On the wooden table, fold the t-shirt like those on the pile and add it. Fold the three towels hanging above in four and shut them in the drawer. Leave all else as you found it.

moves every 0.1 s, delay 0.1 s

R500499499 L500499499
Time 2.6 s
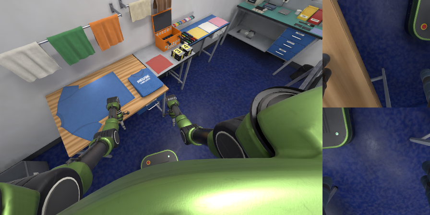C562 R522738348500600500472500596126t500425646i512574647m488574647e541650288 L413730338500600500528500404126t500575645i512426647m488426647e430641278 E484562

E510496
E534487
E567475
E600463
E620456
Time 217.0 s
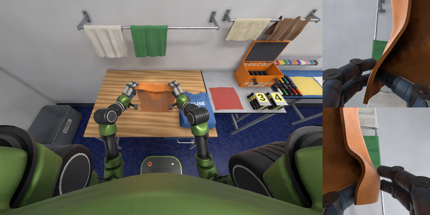C560 R512616355452480586500403477000t500494641i512510644m488509644e558653232 L462616354547480586500597523000t500505640i512492644m488494643e446653229 E500560

R493535499495500500500 L493535499494500500500
R496534507492500500500 L496533508492500500500
R498532515490500500500 L498532515490500500500
R499528521490500500500 L499529521490500500500
R500527525490500500500 L500527525490500500500
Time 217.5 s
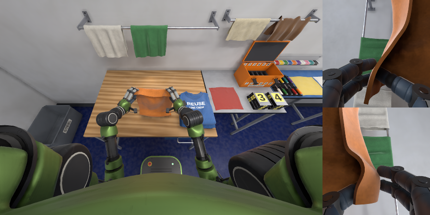C560 R509629356452487587500401486000t500494640i512509644m488509644e560653229 L460629356546487588500599514000t500505640i512492644m488494643e447652226 E500560

R500525526491500500500 L500525527491500500500
R500525526491500500500 L500525527491500500500
R500524526490500500500 L500524526490500500500
R501524526490500500500 L500525526490500500500
R500524527490500500500 L500524526490500500500
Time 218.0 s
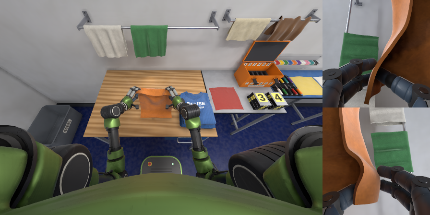C560 R509639366452498588500400498000t500494640i512509644m488509644e556654238 L460639366547498588500600502000t500505640i512492644m488494643e445654236 E500560

R501525527490500500500 L500525527490500500500
R500525527490500500500 L500524527490500500500
R500524527490500500500 L500524527490500501500
R500524527490500499500 L500524527490500501500
R501524527490500499500 L500524527490500501500
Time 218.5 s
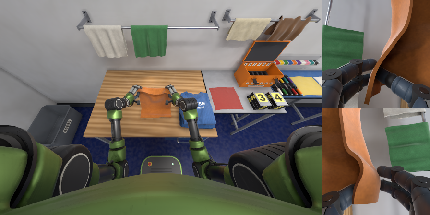C560 R509649377452510587500401511000t500494640i512509644m488508644e553655249 L459649377547510588500599489000t500505640i512492644m488494643e443655247 E500560

R501524527490500500500 L500524527490500500500
R501524527490500500500 L500524527490499500500
R500524527490500500500 L500524527490499500500
R500524527489500500500 L500524527489500500500
R500524527489500500500t500522487 L500524526489500500500
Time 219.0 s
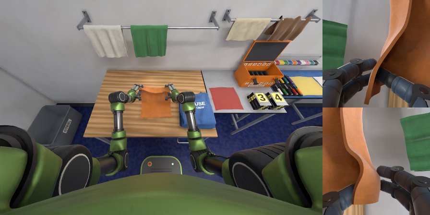C560 R509659388452521585500403524000t500494640i512509644m488508644e551653261 L459659387546521586500597476000t500505640i512492644m488494643e442654259 E500560

R500524527489500500500 L500524527489500500500
R501524527488500500500 L500524527489500500500
R501523526488500499500 L500523526488500500500
R501520522490500499500 L500520523490500500500
R500515517492500500500 L500515518492500500500
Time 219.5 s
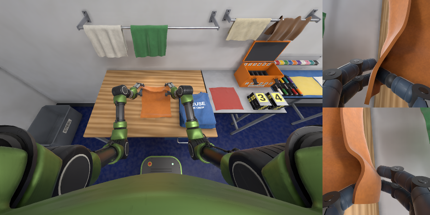C560 R509669398452534581500408538000t500495640i512509644m488508644e550650274 L459669398547534582500592462000t500505640i512493644m488494643e441651273 E500560

R500509510495500500500 L500510510495500501500
R500504505
L501501500
L501499500499500500500
hold
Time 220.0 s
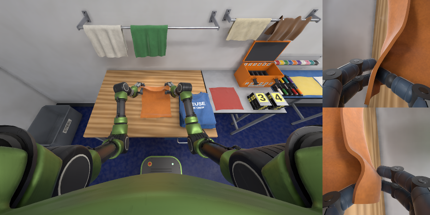C560 R509673402452538579500410544000t500495640i512509644m488508644e549648281 L459673401546538580500590457000t500505640i512493644m488494643e441648279 E500560

hold
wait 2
R501499499 L500500499
R501500500 L500500500
hold
hold
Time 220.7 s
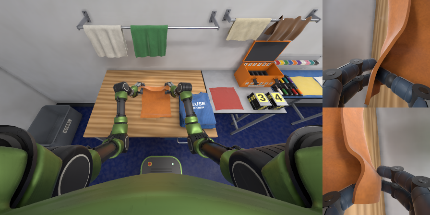C560 R509673402452539579500410544000t500495640i512509644m488508644e549648281 L459673402547539579500590456000t500505640i512493644m488494643e441648280 E500560

hold
hold
R501501495499501500500 L501501495499500500500
R501503490498501500500 L501503491498500500500
R502507484496500500500 L501507484496500500500
R503509479495500500500 L501509479495500500500
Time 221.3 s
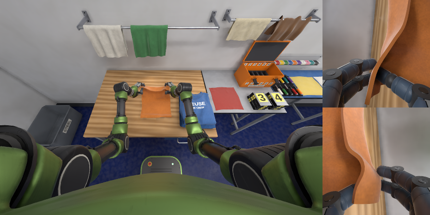C560 R509673402453539579500410544000t500495640i512509644m488508644e549648280 L459673401547540579500589455000t500505640i512493644m488494643e441648279 E500560

R503511476494500500500 L501511476494500500500
R503512475494500500500 L501512475494500500500
R503514475494500500500 L501513475494500500500
R503514475494500500500 L501514475494500500500
R503515475494500500500 L502515475494500500500
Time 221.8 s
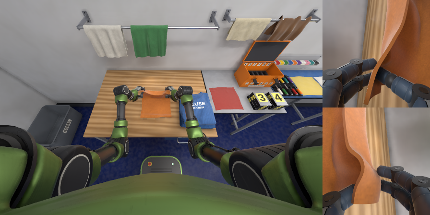C560 R510678393453545576500414551000t500495640i512509644m488508644e550650275 L460678393547545576500586449000t500505640i512493644m488494643e441650274 E500560

R503514476494500500500 L502515475494500500500
R503515476494500500500 L502515476494500500500
R503515476494500500500 L501515476495500500500
R503516476495500500500 L501516476495500500500
R503516476495500500500 L501516477495500500500
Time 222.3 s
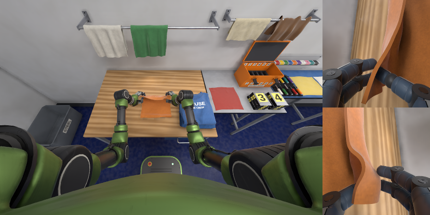C560 R511684384453551572500418557000t500496640i512509644m488508644e551652269 L460684384546551572500582442000t500505640i512493644m488494643e442652268 E500560

R503516476495500500500 L501516476495500500500
R503517476495500500500 L501516477495500500500
R503517477495500500500 L501517476495500500500
R503517477495500500500 L501517477495500500500
R503516477495500500500 L500517477495500500500
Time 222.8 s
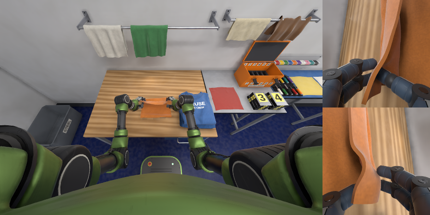C560 R513691375453556569500422563000t500496640i512509644m488508644e552653263 L461691375546555569500578437000t500505640i512493644m488494643e442653262 E500560

R502517477494500500500 L500517477495500500500
R502517477495500500500 L500517477495500500500
R502517477495499500500 L500517477495500500500
R502517476495499500500i500478489m500479489 L500517477495500500500
R502517477495500500500 L499517477495500500500
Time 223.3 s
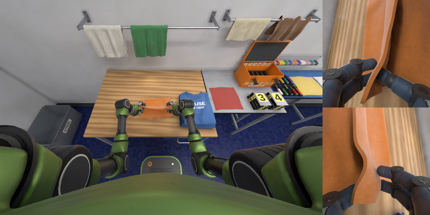C560 R513698367453560565500427568000t500496640i512509644m488508644e552654257 L461698367547560565501573432000t500505640i512493644m488494643e443654256 E500560

R502517477495500500500 L499517477495500500500
R502517477495500500500 L499516477494500500500
R501514480495500500500 L500514480495500500500
R501511484496500500500 L500511484496500500500
R501507490 L500507490
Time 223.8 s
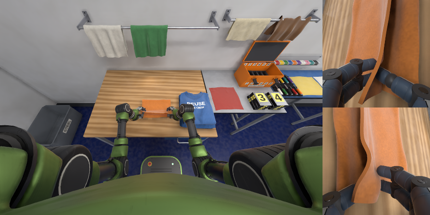C560 R514704359453564560499431573000t500496640i512509645m488508644e553654252 L461704358547564561501568427000t500505640i512493644m488494643e443654251 E500560

hold
R500501497
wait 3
R501499500
Rt500519489i500480490m500481491 L500499500t500480489i500519491m500516492
R501498501t500515492i500483492m500485493 L500498501t500485492i500515493m500512494
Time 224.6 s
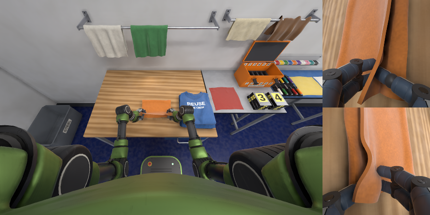C560 R514706356453566559499433574000t500496640i512509645m488508644e553654251 L461706356547565560501567426000t500505640i512493644m488494643e443654250 E500560

R500497502t500513494i500485493m500486494 L500497502t500487493i500514494m500510495
R500497502t500508497i500489495m500491496 L499497502t500492497i500509497m500506497
R500497502t500496502i500500499m500501500 L499497502t500504502i500499500m500496500
R501497501t500487505i500507501m500509502 L499497501t500513504i500491502m500489502
R501497500t500486505i500508501 L500497500t500514505m500490503
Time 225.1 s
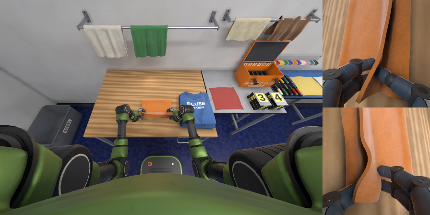C560 R514706357453566559499433574000t500495641i512510645m488509645e553654252 L461706357547565560501567426000t500505641i512491645m488492644e443654251 E500560

R501497500t500485503i500511501m500511501 L500497500t500515504i500488502m500488503
R500497499t500492502i500505501m500505501 L500497499t500507501i500493501m500494501
R501497495t500490500i500506500m500507500 L499496496t500506500i500493500m500494500
R502497491t500492500 L498496491t500503500i500497500m500497500
R505496484i500506500m500506500 L496496484t500506500i500495500m500494500
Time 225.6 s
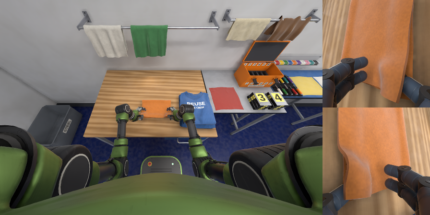C560 R514705357453566559499433574026t500477646i512520646m488520647e553654252 L460705357547565560501567426026t500522646i512479647m488479647e443654251 E500560

R507495479t500496500 L494495479t500504500m500496500
R508492476t500495500i500505500m500505500 L493492476t500505500i500495500m500495500
R508489477t500495500i500505500m500505500 L492489477
R507483480t500497500 L492483480t500503500i500496500m500497500
R507477484t500499500 L493477484t500503500m500497500
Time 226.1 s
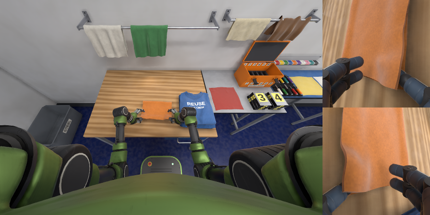C560 R517703350453566559499433574042t500469646i512528646m488528647e554655245 L458703350547565560501567426039t500529646i512473647m488473647e444655244 E500560

R505476489t500501500 L495476489t500502500
R504479492 L496479492
R502486495 L498486495
hold
hold
